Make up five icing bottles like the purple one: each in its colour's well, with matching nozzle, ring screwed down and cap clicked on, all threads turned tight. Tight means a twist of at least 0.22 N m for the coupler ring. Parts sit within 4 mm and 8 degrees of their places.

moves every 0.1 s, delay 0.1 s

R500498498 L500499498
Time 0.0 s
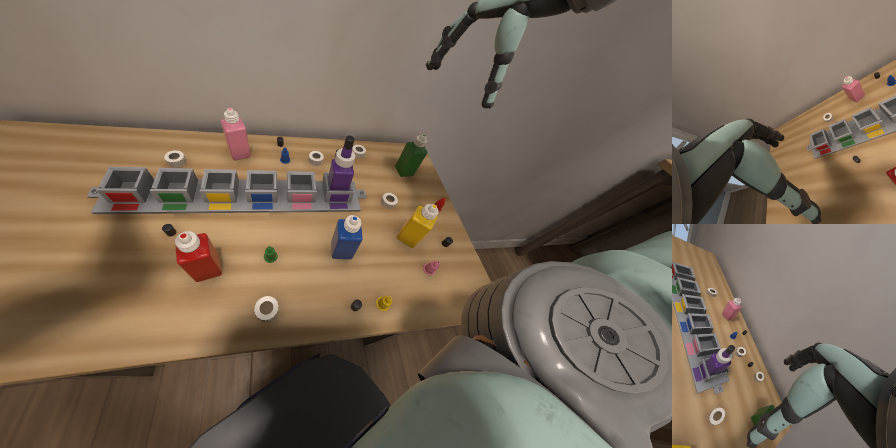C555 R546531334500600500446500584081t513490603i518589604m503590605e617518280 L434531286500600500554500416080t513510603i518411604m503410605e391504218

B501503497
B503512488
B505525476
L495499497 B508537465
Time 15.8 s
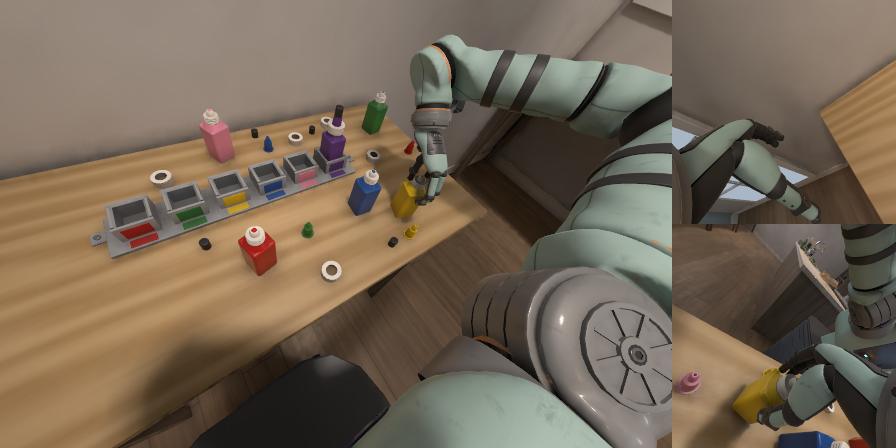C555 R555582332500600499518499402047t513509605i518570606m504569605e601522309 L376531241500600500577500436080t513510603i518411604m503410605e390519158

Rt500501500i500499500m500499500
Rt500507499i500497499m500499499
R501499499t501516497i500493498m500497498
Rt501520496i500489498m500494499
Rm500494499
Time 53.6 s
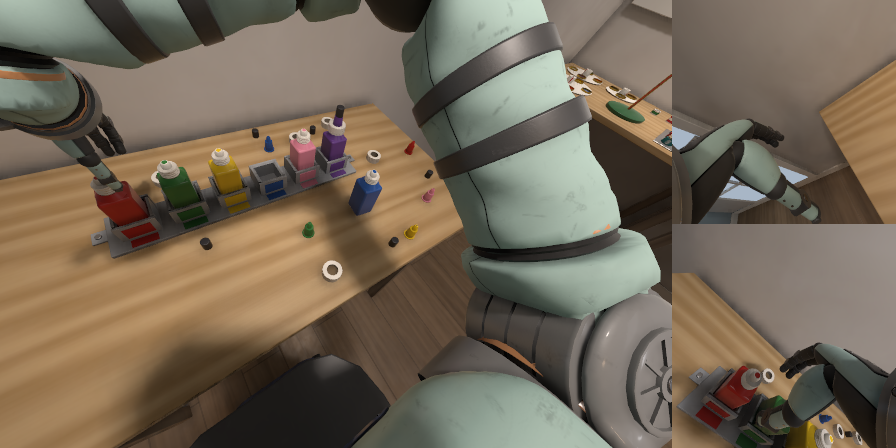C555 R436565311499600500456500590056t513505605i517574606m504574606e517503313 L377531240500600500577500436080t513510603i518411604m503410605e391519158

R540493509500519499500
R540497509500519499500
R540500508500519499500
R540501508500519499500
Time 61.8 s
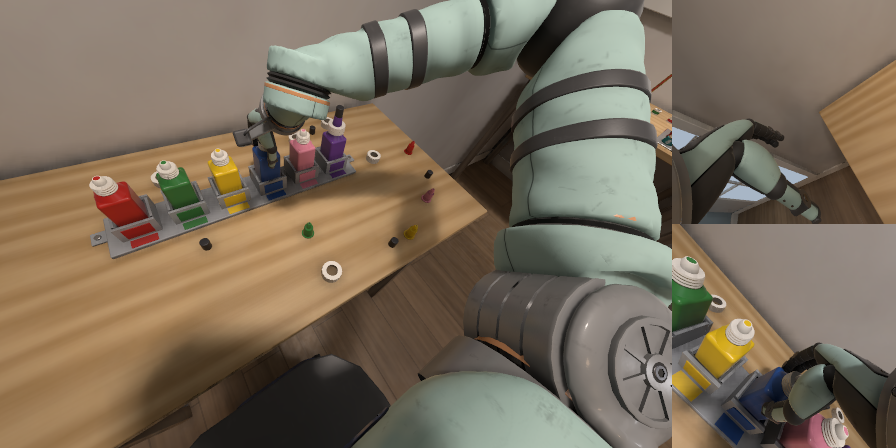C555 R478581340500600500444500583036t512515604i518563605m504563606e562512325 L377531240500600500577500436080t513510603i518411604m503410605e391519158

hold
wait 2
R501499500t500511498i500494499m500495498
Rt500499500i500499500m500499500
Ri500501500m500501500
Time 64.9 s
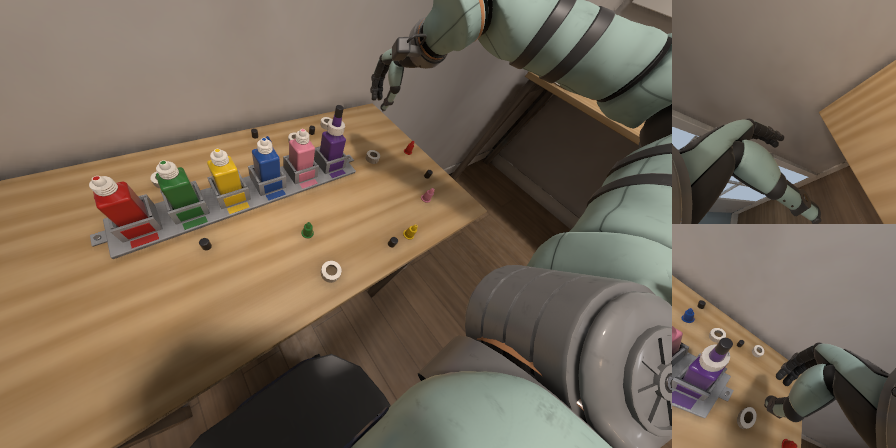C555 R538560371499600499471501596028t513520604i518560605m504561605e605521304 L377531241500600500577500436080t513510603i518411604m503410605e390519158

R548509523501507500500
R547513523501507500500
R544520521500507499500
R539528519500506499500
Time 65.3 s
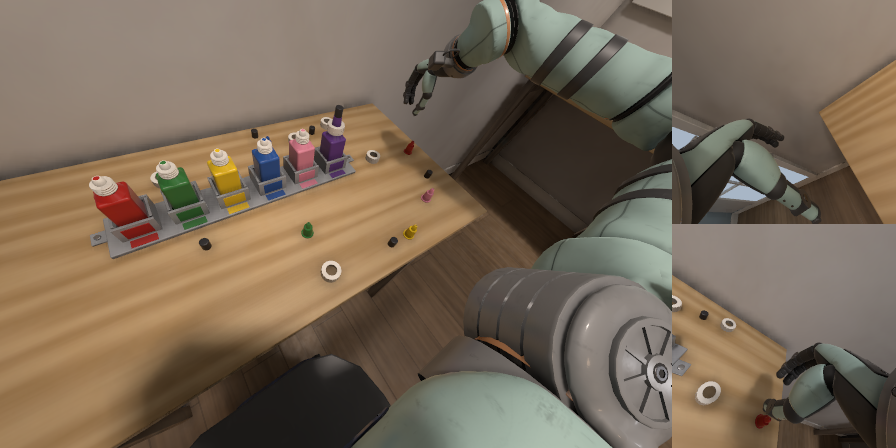C555 R558567381499600499481501598030t513518604i518561605m504561605e609524300 L377531241500600500577500436080t513510603i518411604m503410605e390519158

R531536514501505499500
R522540509501503500500
R511534505501502500500
R504524501
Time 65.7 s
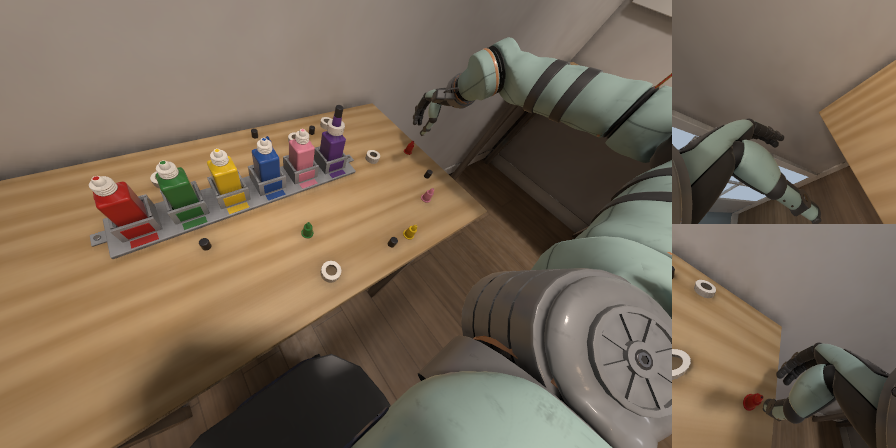C555 R568584386500600499487501599030t513518604i518561605m504561605e609525300 L377531241500600500577500436080t513510603i518411604m503410605e390519158

R501512499
hold
hold
R500498499
hold
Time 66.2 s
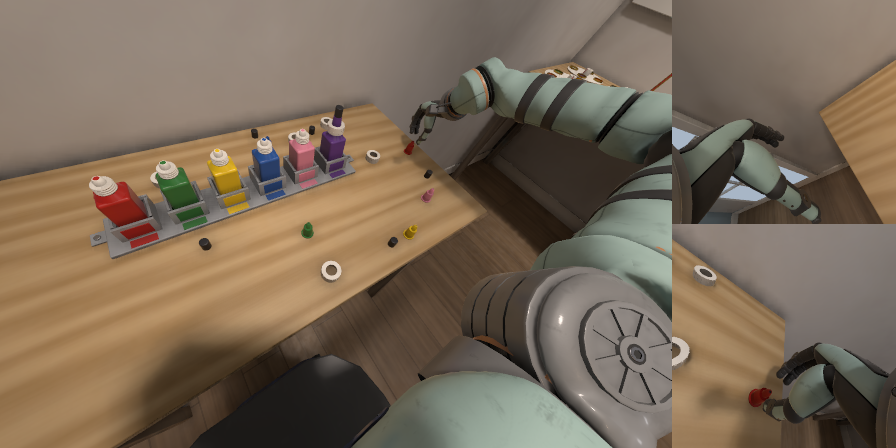C555 R569587386500600500487500599030t513518604i518561605m504561605e609525301 L377531241500600500577500436080t513510603i518411604m503410605e390519158

hold
R499498499
R499498498
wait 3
R500505499
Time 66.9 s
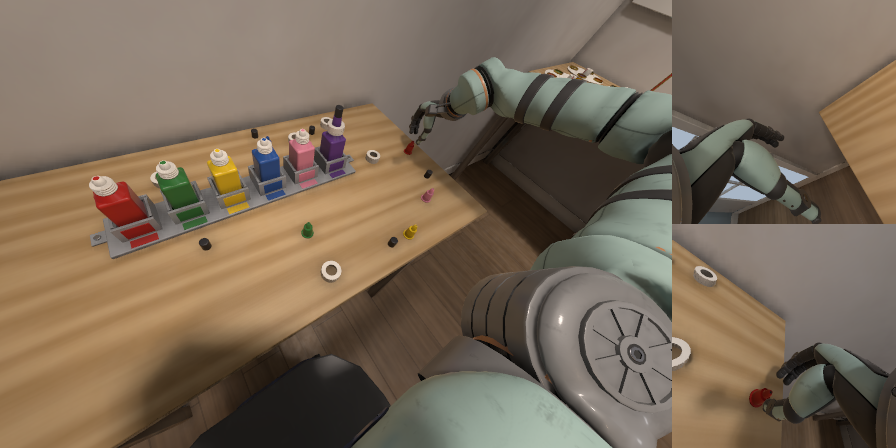C555 R568587386500600500487500599030t513518604i518561605m504561605e609525301 L377531241500600500577500436080t513510603i518411604m503410605e390519158

R500511499
R500514499
R500514499t500502500i500498500m500498500
R501512499t500508500i500492500m500492500
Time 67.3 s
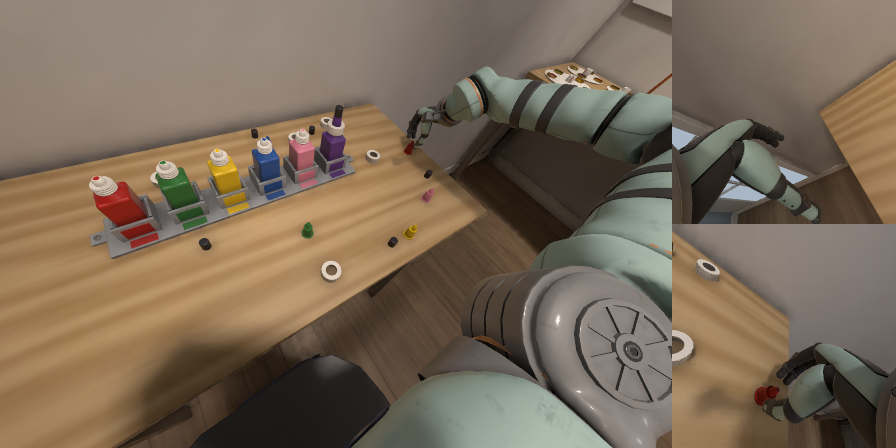C555 R568592386500600500487500599030t513518604i518561605m504561605e608525302 L377531241500600500577500436080t513510603i518411604m503410605e390519158

R501509499t500511500i500488500m500489500
R500505498t500506500i500493500m500494500
Rt500504499i500498499m500499499
R500498499t501504499i500499499
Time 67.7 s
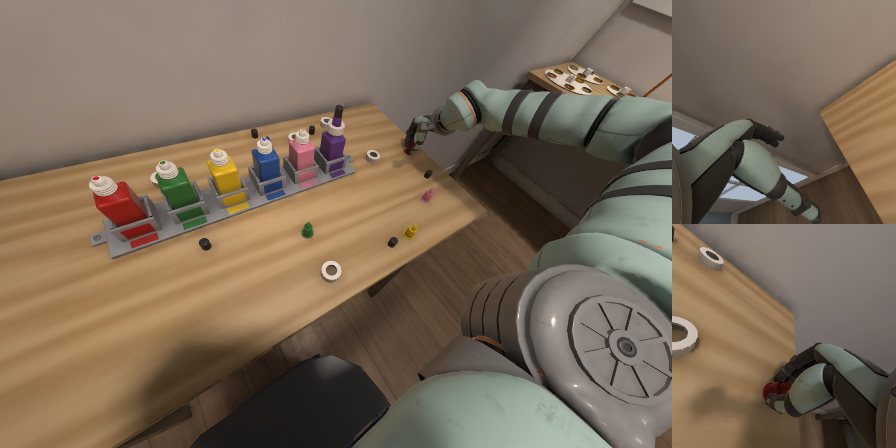C555 R568597386500600500487500599014t513526604i518552606m503553605e607525303 L377531241500600500577500436080t513510603i518411604m503410605e390519158

Rt501505499i500497499m500499500
Rm500498500
hold
hold
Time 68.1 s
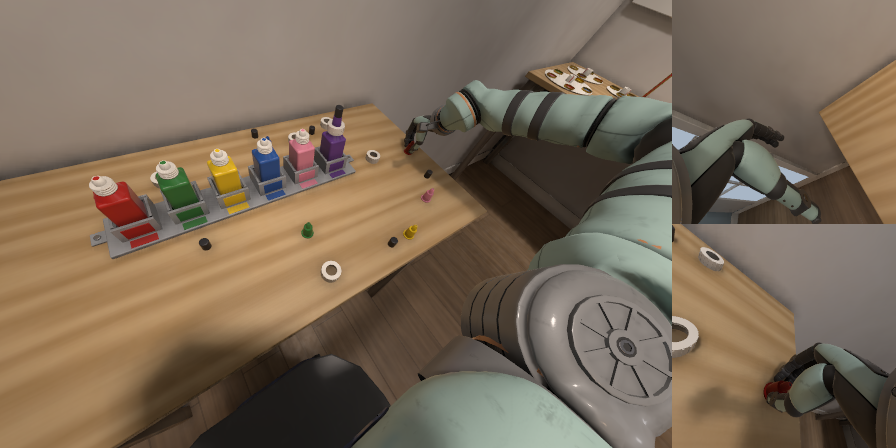C555 R568597386500600500487500599013t513527604i518552605m503553605e607525303 L377531241500600500577500436080t513510603i518411604m503410605e390519158

R500486499t500504499
R500472499
R500460498
R499452498
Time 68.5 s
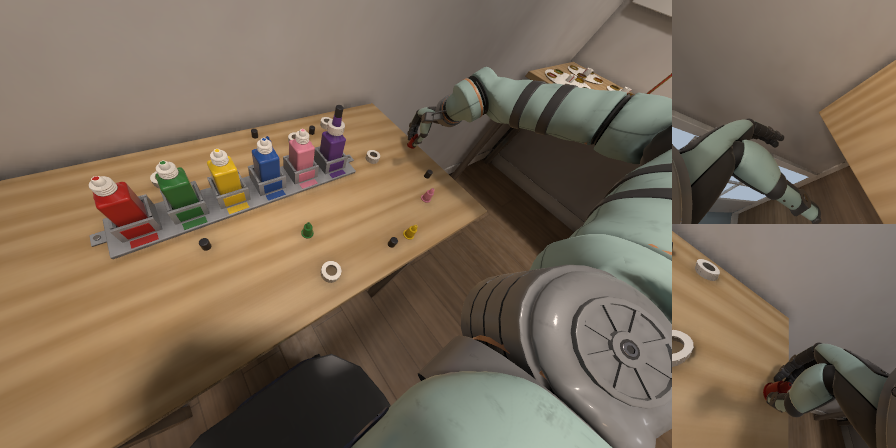C555 R568586386500600500487500599013t513527604i518552605m503553605e609525301 L377531241500600500577500436080t513510603i518411604m503410605e390519158

R495448496
R489448493
R481453489
R473458484500499500500
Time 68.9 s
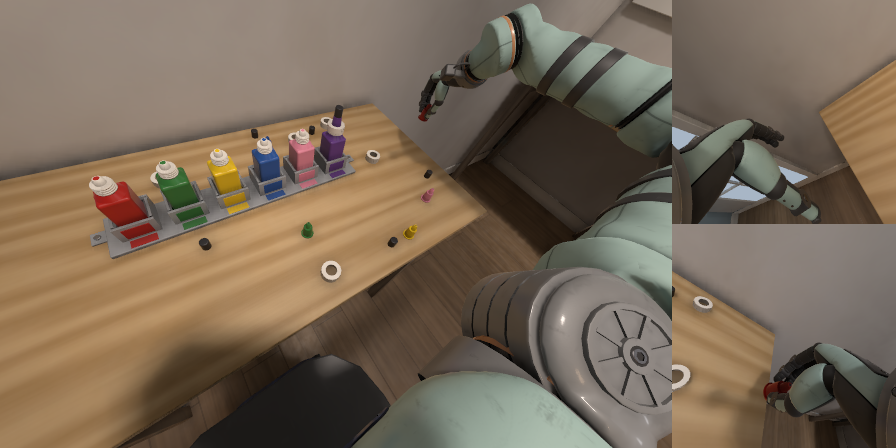C555 R563565383500600500487500599013t513527604i518552605m503553605e609523299 L377531241500600500577500436080t513510603i518411604m503410605e390519158

R465468480
R460477477
R457486475500499500500
R455492474
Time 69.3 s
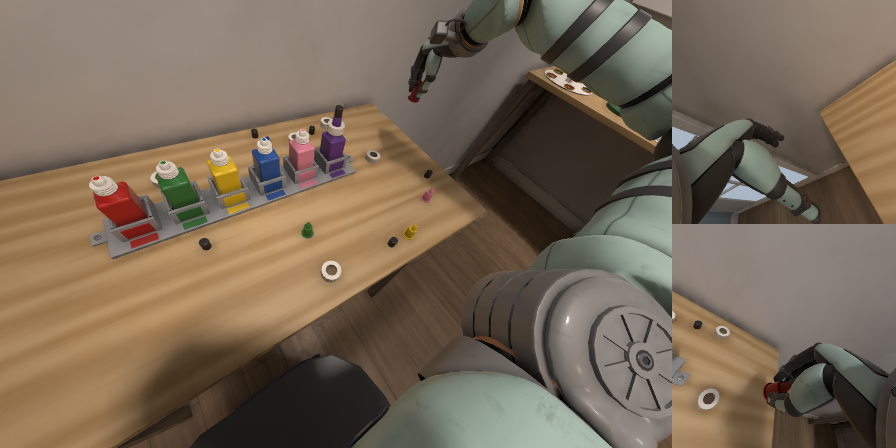C555 R546555374500600500486500599013t513527604i518552605m503553605e606521302 L377531241500600500577500436080t513510603i518411604m503410605e390519158

R455496474
R455498473e480490516
R454498473500499501500
R454497474500498501500
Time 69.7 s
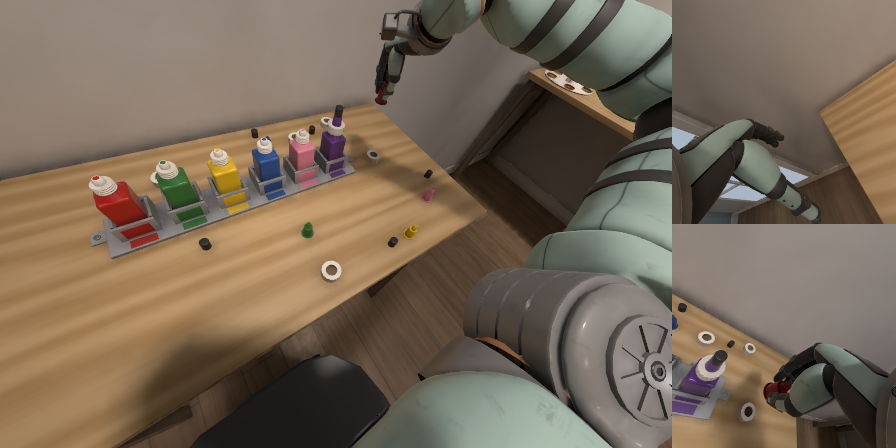C555 R526554362500600501485499599013t513527604i518552605m503553605e598517309 L377531241500600500577500436080t513510603i518411604m503410605e390519158

R455498474
R455499474499499500500
R455499473
R455498474e460485515
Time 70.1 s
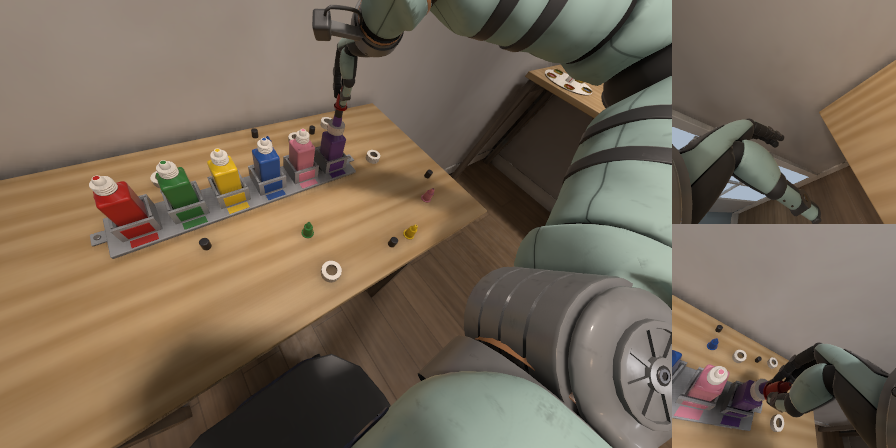C555 R505554351500600500483500599013t513527604i518552605m503553605e584512317 L377531241500600500577500436080t513510603i518411604m503410605e391519158

R455498474500499501500
R455498473
R455498474500499501500
R456498474
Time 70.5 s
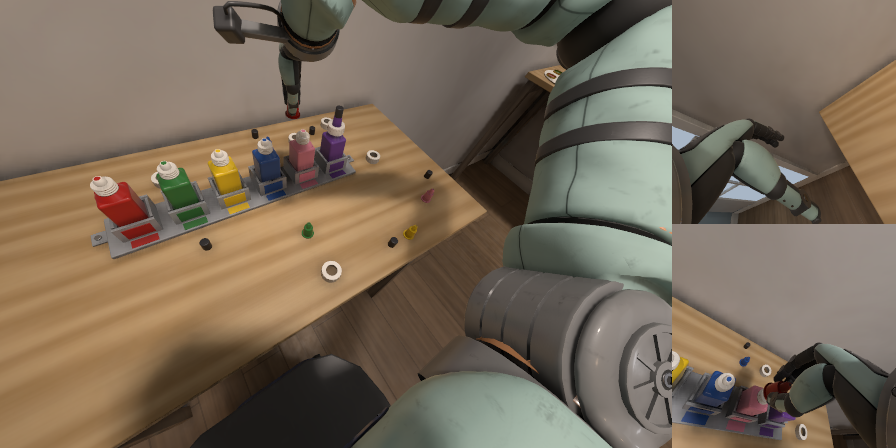C555 R487554341500600500483500598013t513527604i518552605m503553605e570507321 L377531241500600500577500436080t513510603i518411604m503410605e391519158

R456498474500499500500
R456498474500498500500t501504499m500498499
R455498474
R455498474
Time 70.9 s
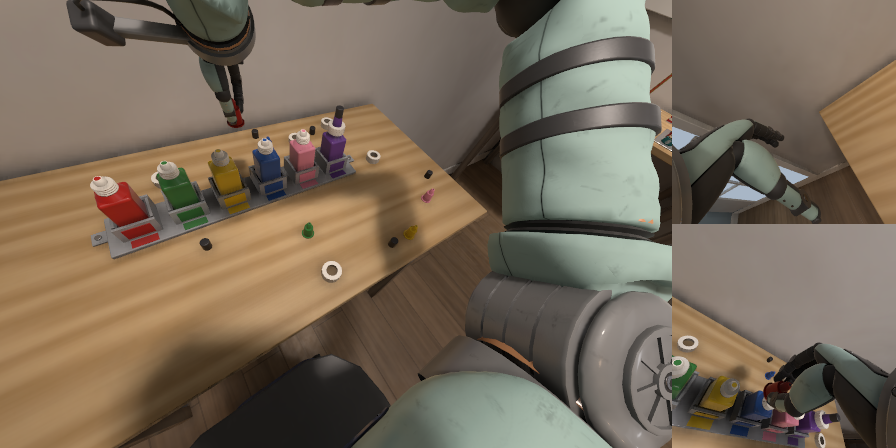C555 R467553330501600500481500598013t513527604i518552605m503553605e548503322 L377531241500600500577500436080t513510603i518411604m503410605e391519158

R456498474500499501500
R456499474
R456501475500499501500
R457503475
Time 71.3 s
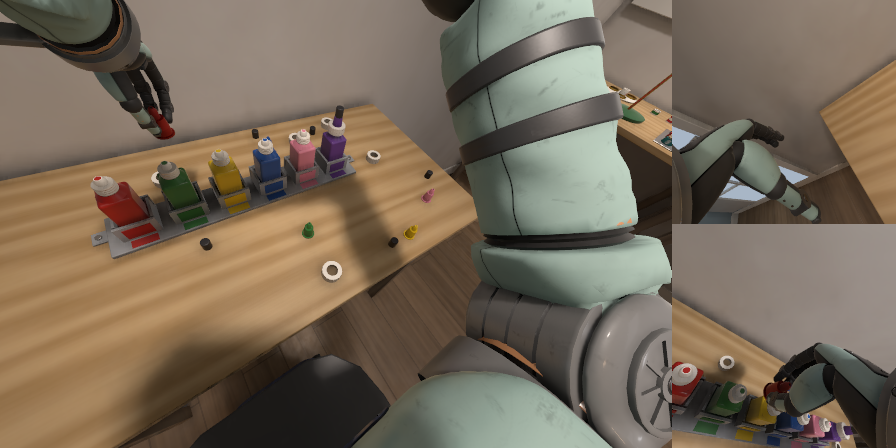C555 R447554318501600500480500598013t513527604i518552605m503552605e526502316 L377531241500600500577500436080t513510603i518411604m503410605e391519158

R459509476500499501500
R464515479
R477517487500499502500
R489516494
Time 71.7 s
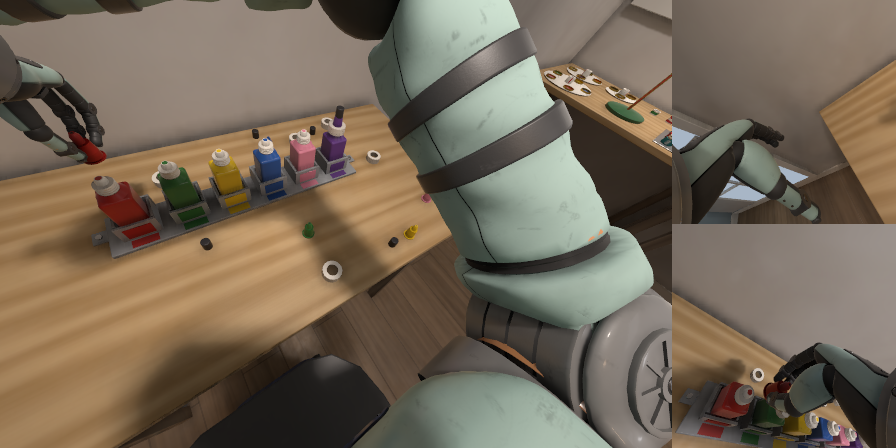C555 R429559309501600500479500598013t513527604i518552605m503552605e508505307 L377531241500600500577500436080t513510603i518411604m503410605e391519158

R498509498500499501500
R501502500
hold
hold
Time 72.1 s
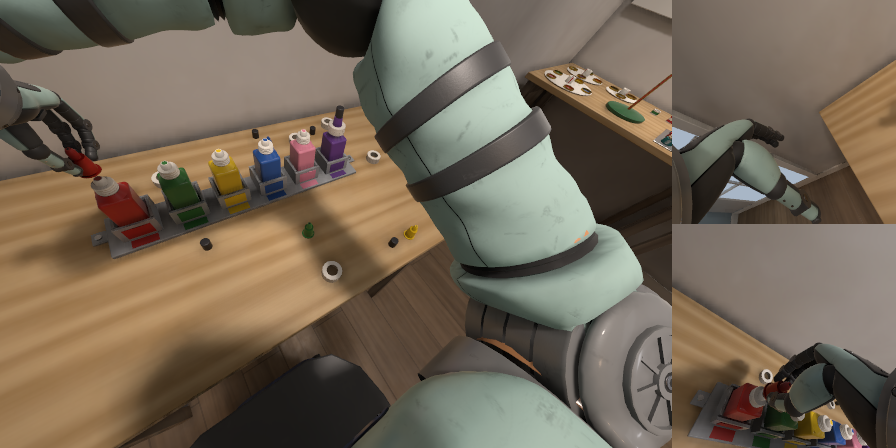C555 R427563308500600500478500598013t513527604i518552605m503552605e504508307 L377531241500600500577500436080t513510603i518411604m503410605e391519158

hold
hold
R503498500
R504498501
hold
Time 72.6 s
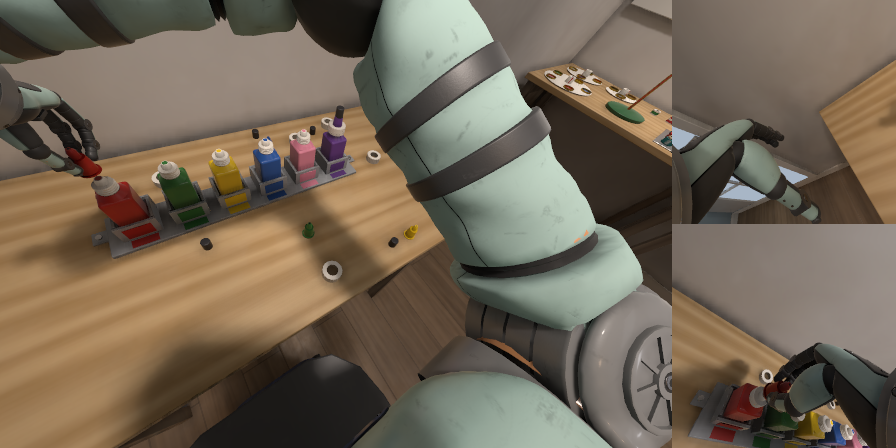C555 R428563308500600500478500598013t513527604i518552605m503552605e505508307 L377531241500600500577500436080t513510603i518411604m503410605e391519158

hold
hold
R500503499
R499507499
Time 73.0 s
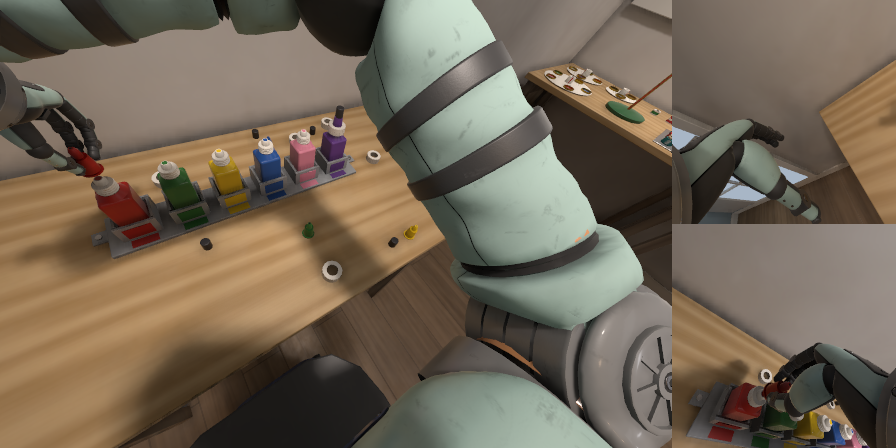C555 R428564308500600500478500598013t513527604i518552605m503552605e504509307 L377531241500600500577500436080t513510603i518411604m503410605e391519158

R500508499
R501508499
R501508499
R501507500
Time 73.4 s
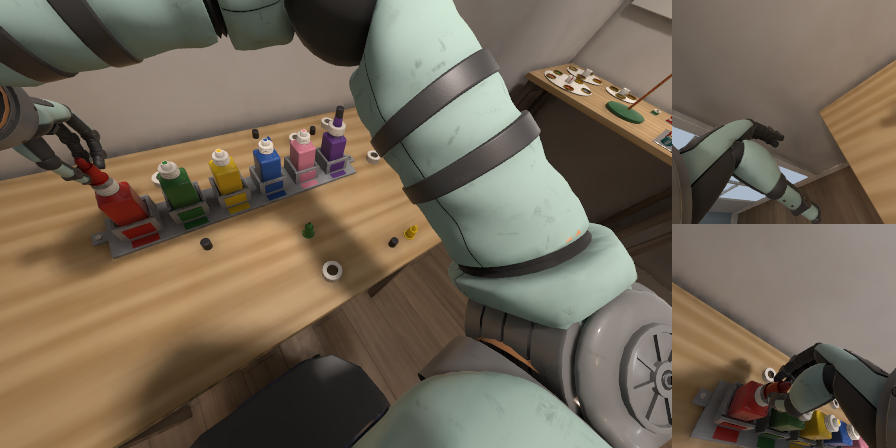C555 R427568308500600500478500598013t513527604i518552605m503552605e503511307 L377531241500600500577500436080t513510603i518411604m503410605e391519158

hold
hold
R502499499
hold
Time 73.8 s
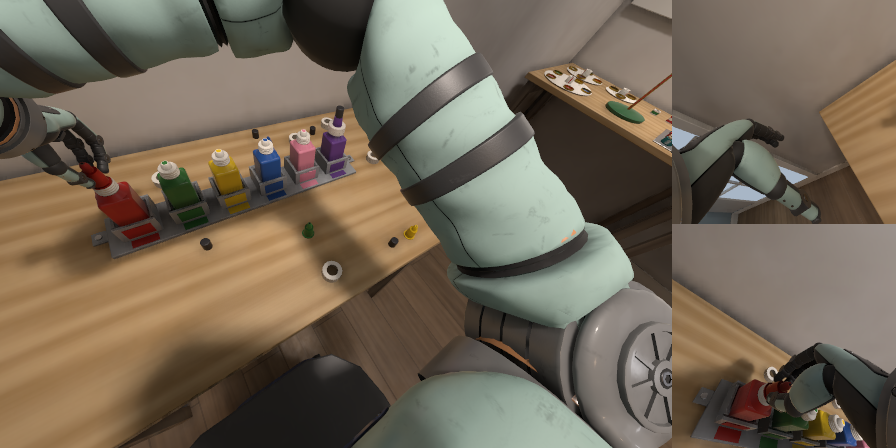C555 R427569308500600500478500598013t513527604i518552605m503552605e503512308 L377531241500600500577500436080t513510603i518411604m503410605e391519158

hold
Rt500503499i499498499
Rt500501500i500499500m500499500
Rt500499500i500501500m500501500
Rt500499500i500501500m500502500
Rt500498500i500502500m500502500
Rt500497500i500503500m500503500
Rt500495500i500505500m500505500
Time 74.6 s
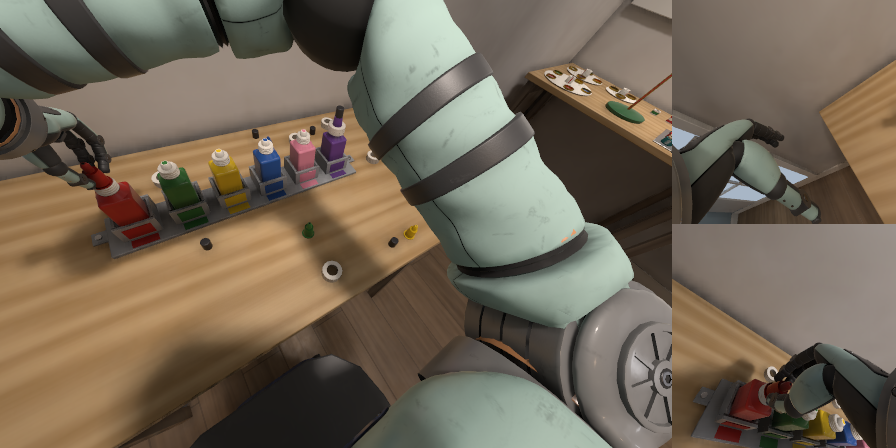C555 R427569308500600500478500598017t513525604i518554605m503555605e503512308 L377531241500600500577500436080t513510603i518411604m503410605e391519158

Rt500495500
Ri500503500
hold
Ri500501500
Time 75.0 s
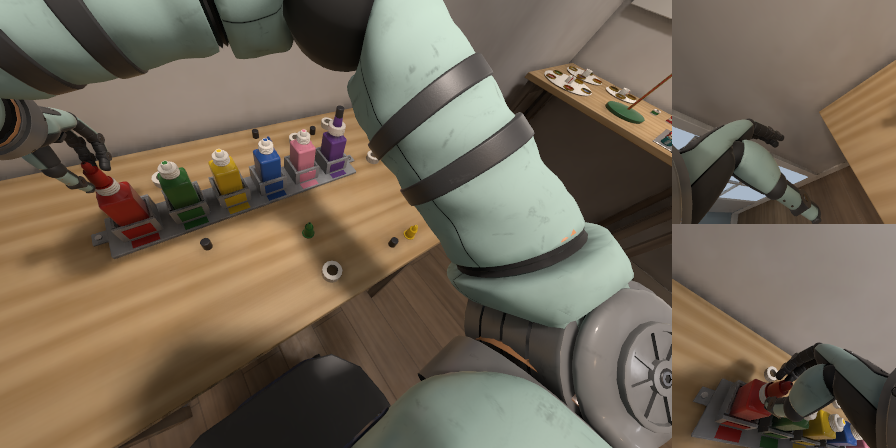C555 R427569308500600500478500598027t512520604i518559605m503559605e503512308 L377531241500600500577500436080t513510603i518411604m503410605e391519158

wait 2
R502485500500501500500t500498500i500502500m500502500
R504473500e503489496
R513469500500504500500e508487499
R523472501500507500500
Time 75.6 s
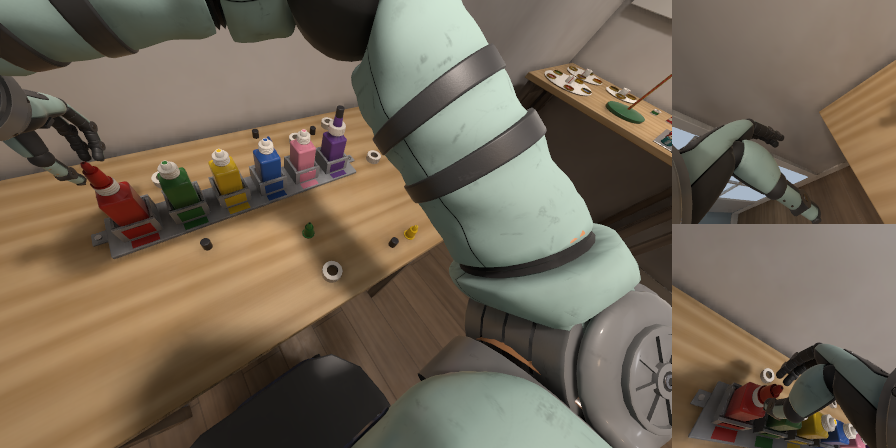C555 R428562308500600500480500598030t512518604i518561605m503561605e506507307 L377531241500600500577500436080t513510603i518411604m503410605e391519158

R535487501500511500500
R545504502500515499500
R550515503500517499500
R552519502500517499500
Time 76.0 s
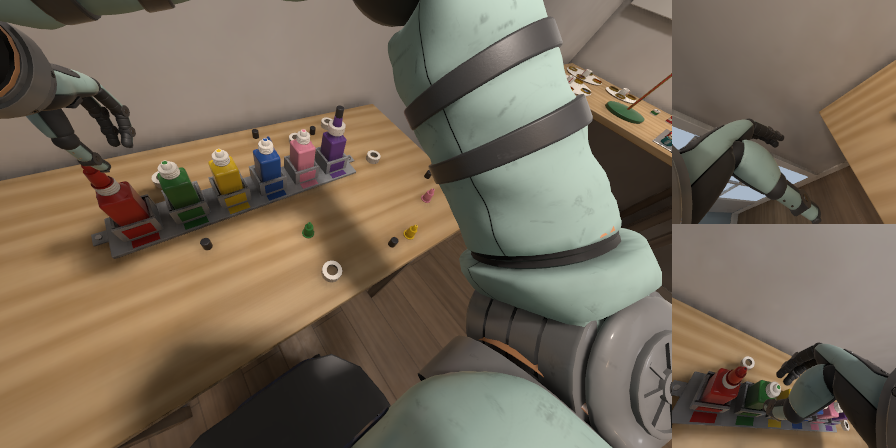C555 R444559309500600500498500600031t512518604i518561605m503561605e516502311 L377531241500600500577500436080t513510603i518411604m503410605e391519158

R552521502499517499500
R552522502499518499500
R552522502500518499500e523511517
R552521502500517499500
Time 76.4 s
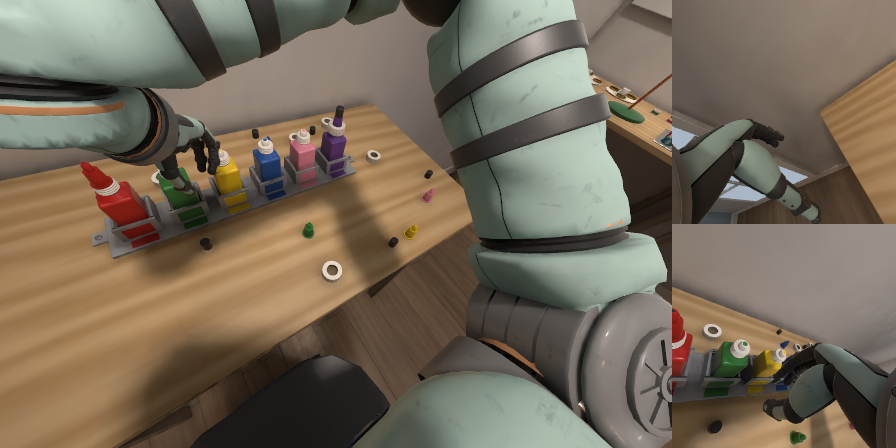C555 R466569310499600500524500597031t512518604i518561605m503561605e527505318 L377531241500600500577500436080t513510603i518411604m503410605e391519158

R552521502500517499500
R552522502500518499500
R550523502500517499500
R546522502499516499500
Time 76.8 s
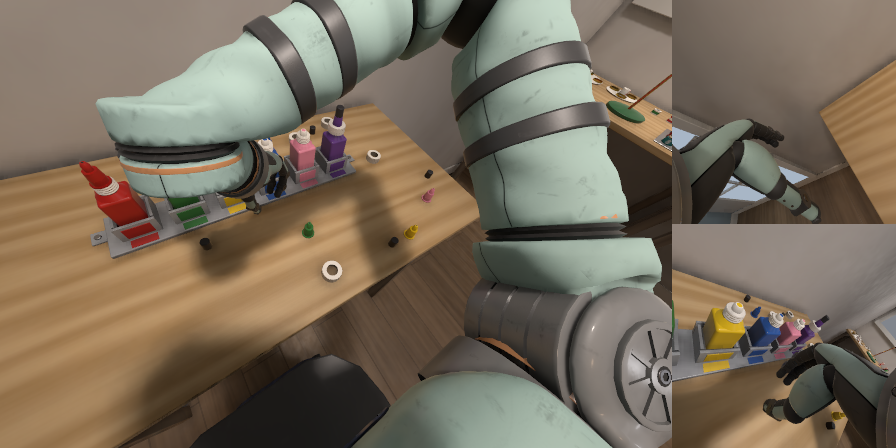C555 R486577310499600500545500589031t512518604i518561605m503561605e536508323 L377531240500600500577500436080t513510603i518411604m503410605e391519158

R535519501499512499500
R523515500500507499500
R511509500500504500500
R504502499
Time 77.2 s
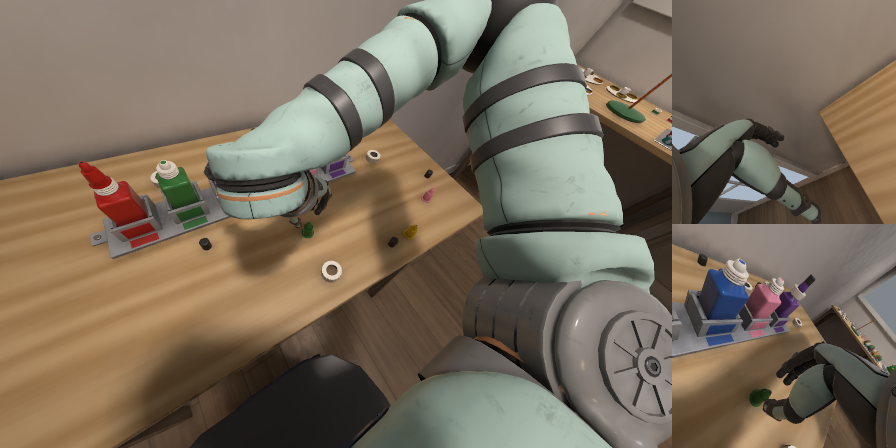C555 R501586311500600500561500579031t512518604i518561605m503561605e544515327 L377531240500600500577500436080t513510603i518411604m503410605e391519158

hold
hold
R501499500
hold
hold
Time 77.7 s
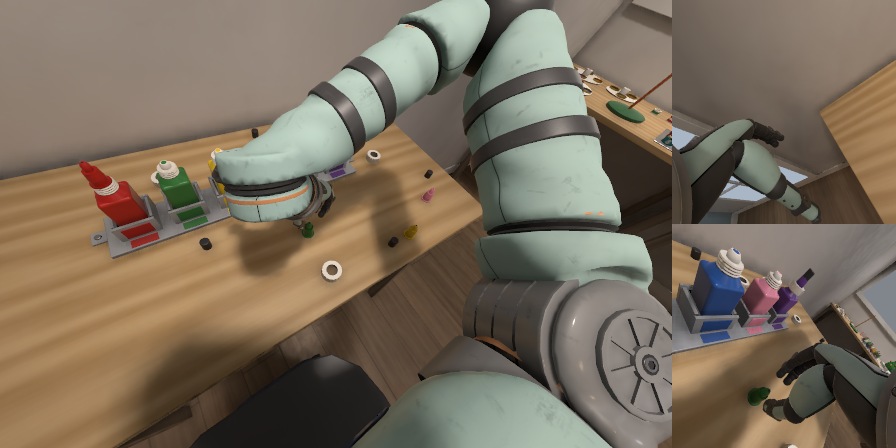C555 R502587311500600500561500579031t512518604i518561605m503561605e545515327 L377531240500600500577500436080t513510603i518411604m503410605e391519158

R500499500
hold
hold
hold
R502506500501499500500
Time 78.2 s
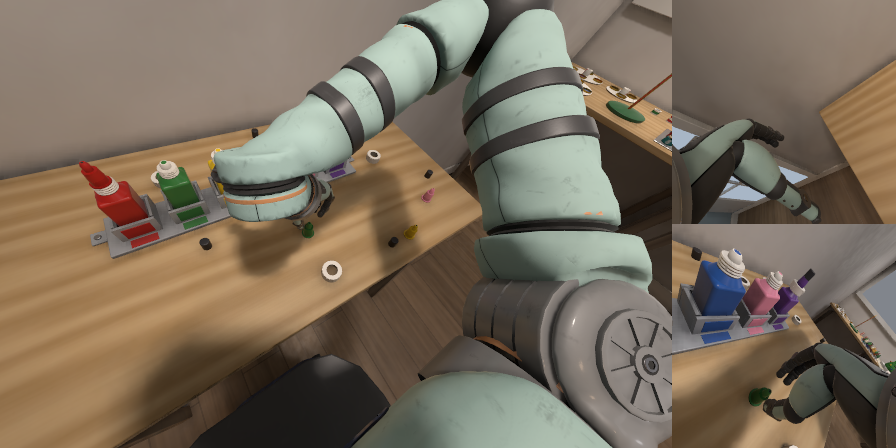C555 R501587311500600500561500579031t512518604i518561605m503561605e544515327 L377531240500600500577500436080t513510603i518411604m503410605e391519158

R502513500
R501515500
R501515500t500502500i500497500m500498500
R501514500t500508500i500492500m500493500
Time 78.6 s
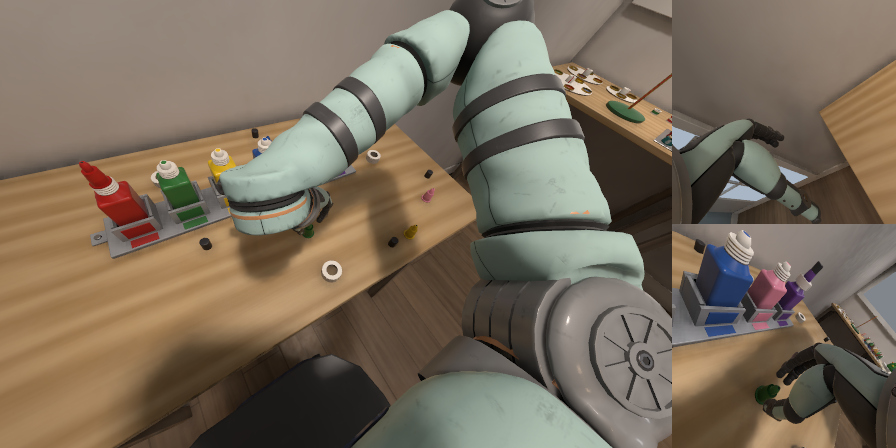C555 R501593311500600500561500579031t512518604i518561605m503561605e543518328 L377531240500600500577500436080t513510603i518411604m503410605e391519158

R502511500t500511500i500488500m500489500e499512504
R502505500t500508500i500492500m500492500
Rt501503499i500498499m500499500
R501499499t501504499i499498499
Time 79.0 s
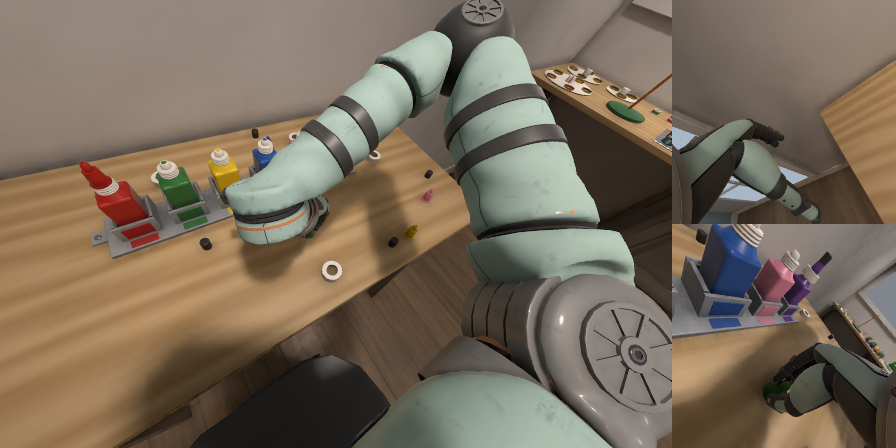C555 R501597312500600500561500579014t512526604i518552606m503552605e542522329 L377531240500600500577500436080t513510603i518411604m503410605e391519158

Rt501506499i499496499m500499500
Rt500505499
hold
hold
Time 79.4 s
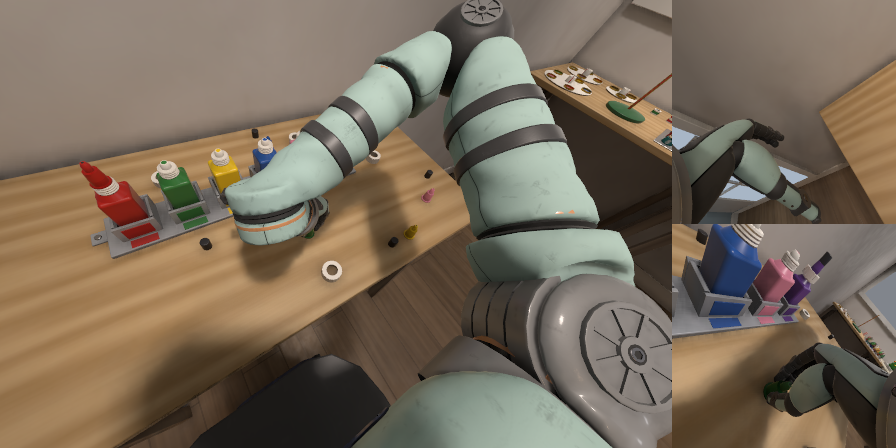C555 R501597311500600500561500579013t512527604i517552606m503553605e541522329 L377531240500600500577500436080t513510603i518411604m503410605e391519158

R498487500500498500500
R493473501500496500500
R483464502500492500500
R472460503500488500500
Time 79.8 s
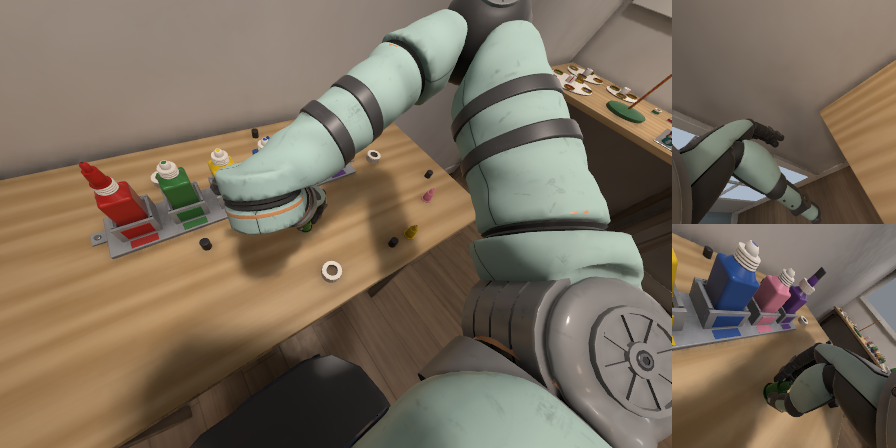C555 R497587312500600500555500583013t512527604i517552606m503552605e542515327 L377531240500600500577500436080t513510603i518411604m503410605e391519158

R464461504500484500500
R459464505500482500500
R458468505500481501500
R458471505500480501500
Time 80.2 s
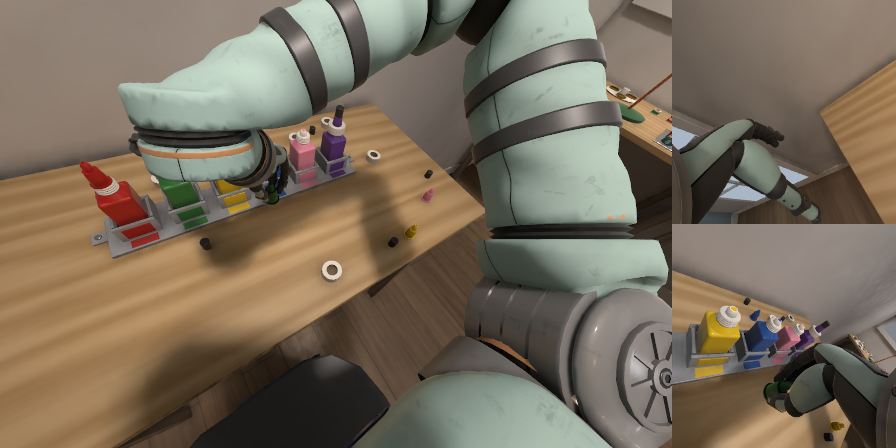C555 R480572314501600500532500595013t512527604i517552606m503552605e536505321 L377531241500600500577500436080t513510603i518411604m503410605e391519158

R458473505500481501500
R458475505500481501500e484498494
R458478506500480501500
R459482506500481501500
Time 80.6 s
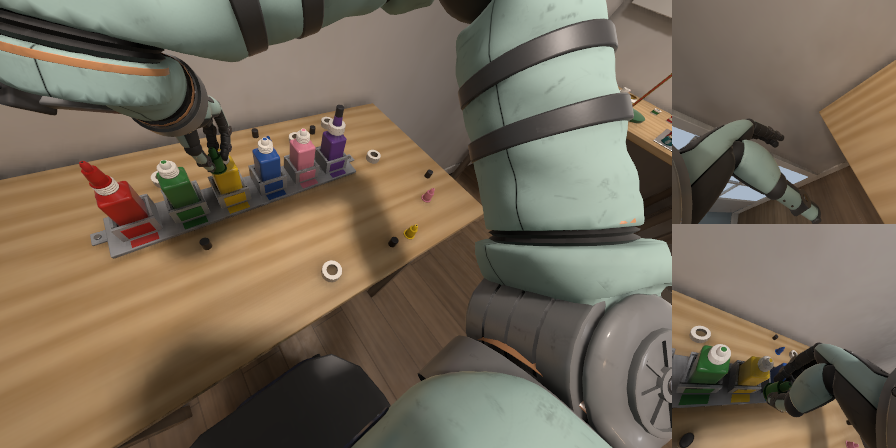C555 R460561317501600499503501600013t512527604i517552606m503552605e529502317 L377530240500600500577500436080t513510603i518411604m503410605e391519158

R462489505501482501500
R467499504501485501500
R478509503500490501500
R489515502500494502500
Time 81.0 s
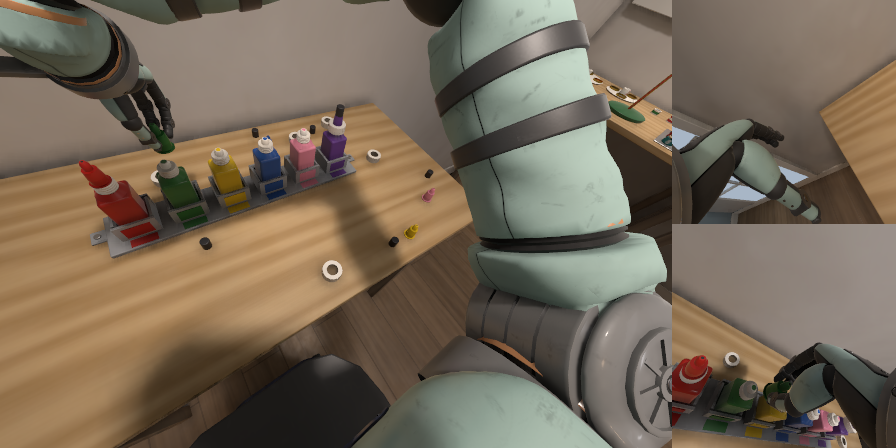C555 R447559318501600500482500598013t512527604i517552606m503552605e523503316 L377530240500600500577500436080t513510603i518411604m503410605e391519158

R496511501
hold
hold
hold
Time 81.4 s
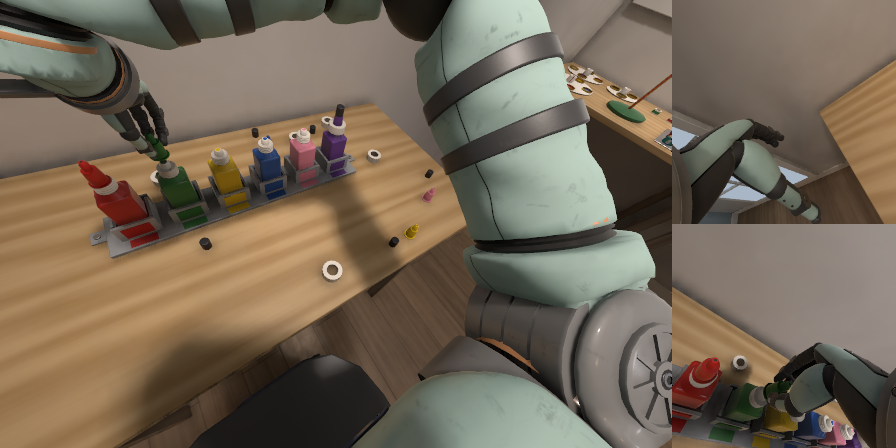C555 R444563319500600500478500598013t512527604i517552606m503552605e521506317 L377530240500600500577500436080t513510603i518411604m503410605e391519158

hold
R501505500
R501510500
R501511500
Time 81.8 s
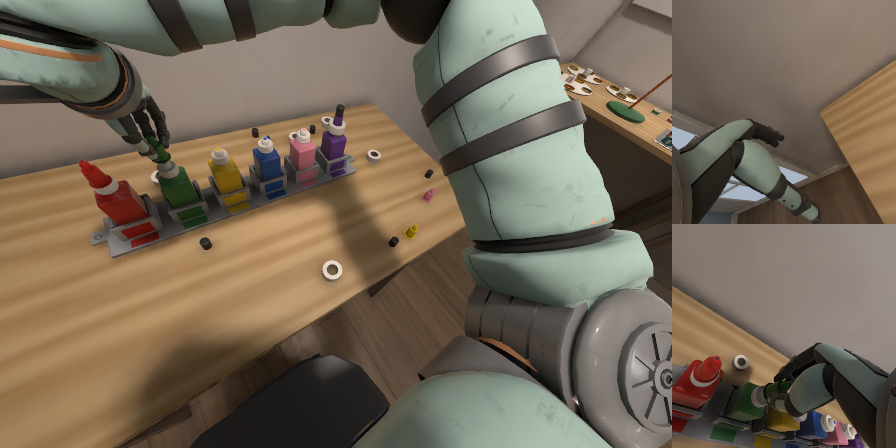C555 R444565319500600500479500598013t512527604i517552606m503552605e521508317 L377530240500600500577500436080t513510603i518411604m503410605e391519158

R501510499
R501506499
hold
hold
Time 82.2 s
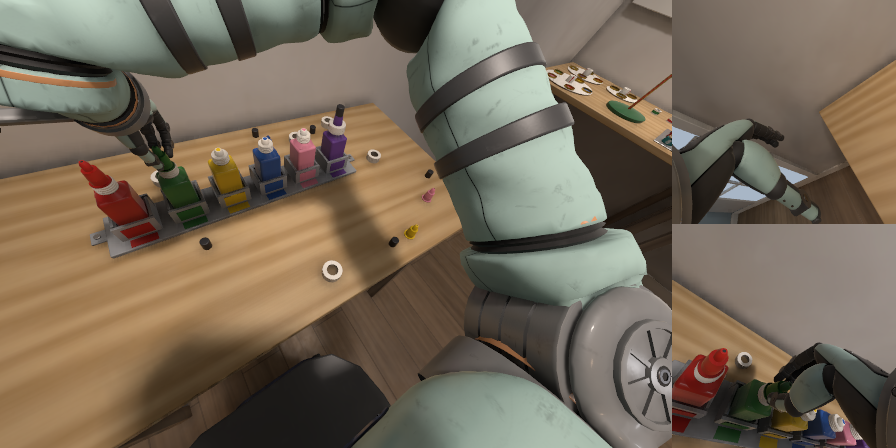C555 R444569319500600500479500598013t512527604i517552606m503552605e520509318 L377530240500600500577500436080t513510603i518411604m503410605e391519158

hold
Rt500502499i500498499
Rt500499500i500499500m500499500
Ri500501500m500501500
Rt500499500i500502500m500502500
Rt500498500i500503500m500503500
Rt500497500i500503500m500504500
Rt500495500i500506500m500506500
hold
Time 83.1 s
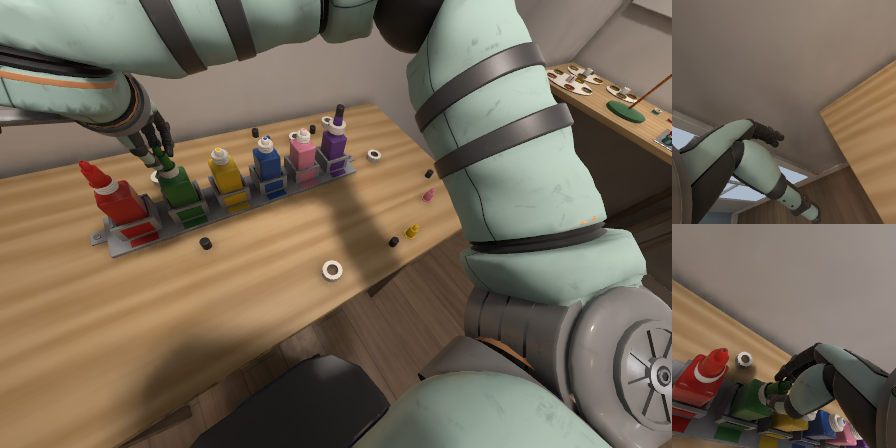C555 R444569319500600500479500598020t512523604i517556606m503556605e520509318 L377530240500600500577500436080t513510603i518411604m503410605e391519158

Rt501497500i500503500
Rt501498500
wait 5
R502498499
hold
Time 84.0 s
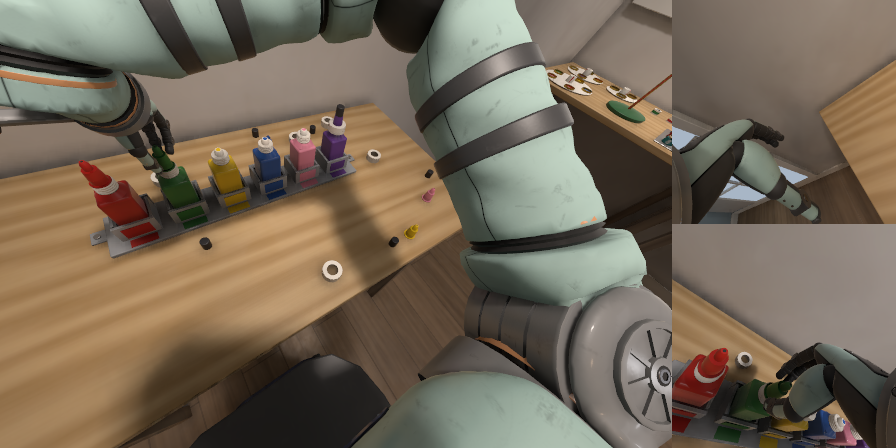C555 R444569319500600500479500598028t513519604i518560606m503560605e520509318 L377530240500600500577500436080t513510603i518411604m503410605e391519158

hold
hold
R502486500500500499500t500498500i500501500m500501500
R503474502
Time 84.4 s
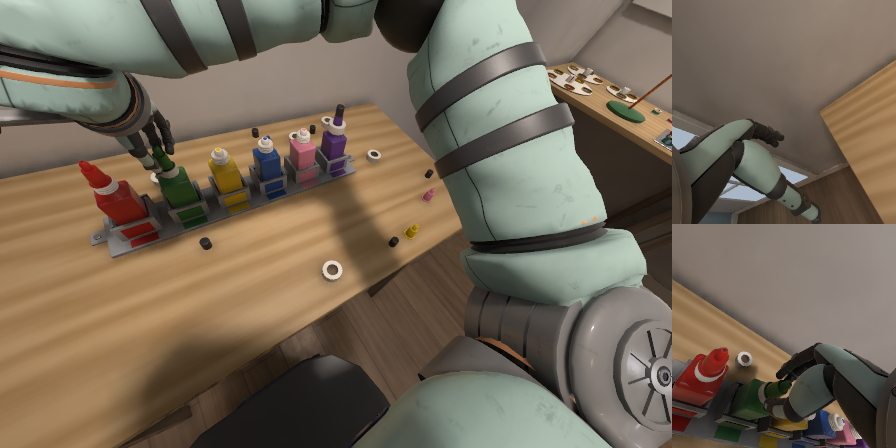C555 R444566319500600500478500598028t513519604i518560606m503560605e520508317 L377530240500600500577500436080t513510603i518411604m503410605e391519158

R506471508
R511475516i500501500
R516490526
R521507534e523513516
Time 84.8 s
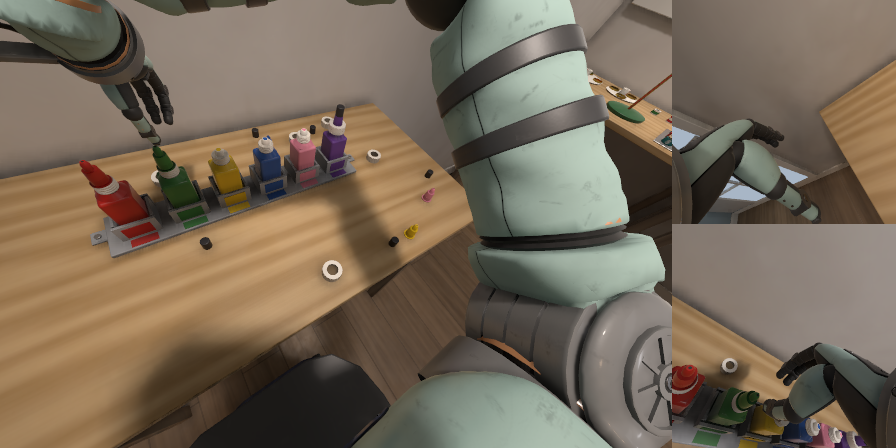C555 R448558326501600500479500598031t513518604i518561606m503561605e527504318 L377530240500600500577500436080t513510603i518411604m503410605e391519158

R523519538
R524525539
R524526539
R524526539
